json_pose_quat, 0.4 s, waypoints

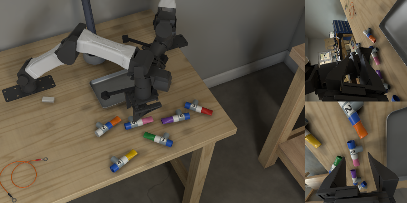R 381 -3 867, 4 1 -100, -100 7 -4, 64. L 293 35 965, 51 -75 -43, -12 43 -90, 34. Camera 1245 -395 2139, -54 30 -78, 44 90 4
{"right": {"position": [0.381, -0.003, 0.867], "rotation": [0.017, -0.682, 0.731, -0.010], "gripper": 0.064}, "left": {"position": [0.293, 0.035, 0.965], "rotation": [0.195, -0.191, 0.822, -0.499], "gripper": 0.034}}

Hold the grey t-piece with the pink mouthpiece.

{"right": {"position": [0.381, -0.003, 0.864], "rotation": [0.015, -0.682, 0.731, -0.010]}}
